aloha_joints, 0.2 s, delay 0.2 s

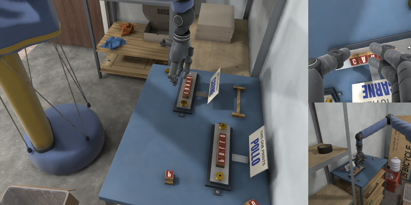R joints -5 106 -11 116 -69 8 85, 506 -667 102, -1 0 -100, 85 53 0, 34, tips 0 -29 177, 15 28 178, -15 28 178. Torso joints 682. Base. Camera 34 -1345 761, 33 63 -70, 88 -47 -1
[-0.093, 1.855, -0.185, 2.025, -1.202, 0.132, 1.479, 0.23, 0.000, -0.029, 0.177, 0.015, 0.028, 0.178, -0.015, 0.028, 0.178, 0.682, 0.000, 0.000, 0.000]

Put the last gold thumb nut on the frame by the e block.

[-0.272, 1.926, -0.045, 2.081, -1.121, 0.142, 0.828, 0.23, 0.000, -0.029, 0.176, 0.015, 0.028, 0.178, -0.015, 0.028, 0.178, 0.681, 0.000, 0.000, 0.000]
